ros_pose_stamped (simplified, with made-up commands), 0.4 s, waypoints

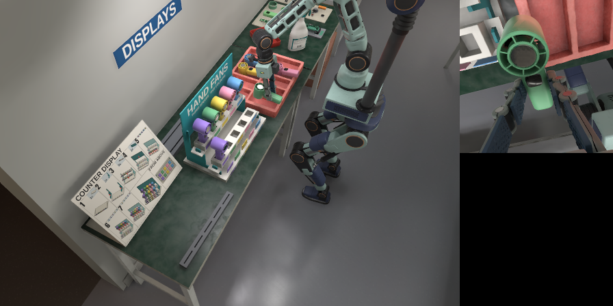R 328 284 151, -23 -1 -97, 0 -100 1, 34. Base. Camera -24 1387 1266, 27 -52 -81, -89 -45 0
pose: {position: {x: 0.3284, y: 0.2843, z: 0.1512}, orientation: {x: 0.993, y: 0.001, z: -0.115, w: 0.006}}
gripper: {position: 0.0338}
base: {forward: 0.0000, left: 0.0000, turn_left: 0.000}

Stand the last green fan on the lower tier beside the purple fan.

pose: {position: {x: 0.3323, y: 0.3798, z: 0.1503}, orientation: {x: 0.993, y: -0.003, z: 0.119, w: 0.007}}
gripper: {position: 0.0240}
base: {forward: 0.0000, left: -0.0001, turn_left: 0.000}
